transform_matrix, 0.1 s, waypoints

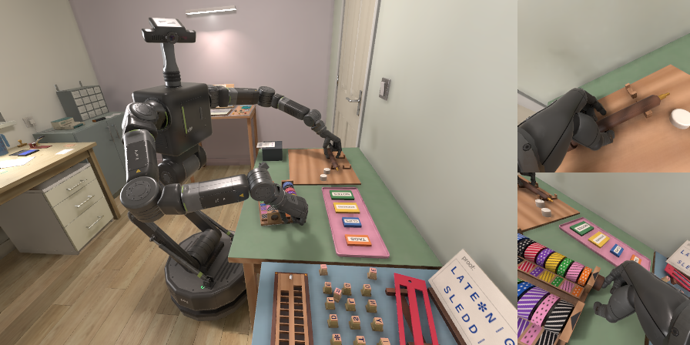R 559 -206 42, -11 24 -97, 91 42 0, 18, tips 15 24 124, 15 70 126, 7 43 74, -10 40 66, -21 39 59. L 637 354 40, 6 -25 -97, -96 -26 1, 20, tips 15 -22 124, 15 -72 126, 6 -43 74, -10 -40 66, -22 -39 59. Base. Camera 699 -814 547, -34 82 -46, 93 35 -6
right matrix: -0.403 0.908 -0.111 0.559 0.877 0.418 0.237 -0.206 0.262 -0.002 -0.965 0.042; gripper: 0.018; thumb: 0.015 0.024 0.124; index: 0.015 0.070 0.126; middle: 0.007 0.043 0.074; ring: -0.010 0.040 0.066; little: -0.021 0.039 0.059
left matrix: 0.257 -0.964 0.063 0.637 -0.931 -0.264 -0.253 0.354 0.260 0.006 -0.965 0.040; gripper: 0.020; thumb: 0.015 -0.022 0.124; index: 0.015 -0.072 0.126; middle: 0.006 -0.043 0.074; ring: -0.010 -0.040 0.066; little: -0.022 -0.039 0.059
base: 0.000 0.000 0.000

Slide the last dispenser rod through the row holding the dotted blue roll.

right matrix: -0.405 0.908 -0.112 0.559 0.876 0.420 0.238 -0.205 0.264 -0.002 -0.965 0.042; gripper: 0.019; index: 0.015 0.070 0.125; ring: -0.010 0.040 0.065
left matrix: 0.257 -0.964 0.065 0.637 -0.931 -0.265 -0.253 0.354 0.261 0.005 -0.965 0.035; gripper: 0.021; index: 0.015 -0.070 0.125; little: -0.021 -0.039 0.059
